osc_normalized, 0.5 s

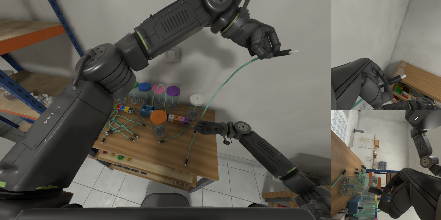R 453 -162 172, 63 62 -47, -46 79 41, 0, tips 15 30 91, 16 44 92, 6 36 59, -8 34 52, -17 33 48. L 414 -274 549, -71 -41 -58, -50 87 0, 0, tips 14 -30 91, 16 -44 93, 5 -38 52, -8 -37 47, -18 -35 43. Base. Head 0 49. Camera 132 -3 673, 66 0 -75, 0 -100 0

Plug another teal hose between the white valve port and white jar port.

[-0.004, -0.039, 0.007, -0.012, -0.012, -0.014, 1.00, 0.000, 0.000, 0.000, 0.000, 0.000, 0.000, 0.000, 0.001, -0.020, 0.001, -0.001, -0.016, -0.004, 0.000, -0.014, 0.029, 0.103, -0.013, 0.029, -0.025, -0.028, 1.00, 0.000, 0.000, 0.000, 0.000, 0.000, 0.000, 0.000, 0.000, 0.000, 0.000, 0.000, 0.000, 0.000, 0.000, 0.000, 0.000, 0.000, 0.000, 0.000, 0.000]
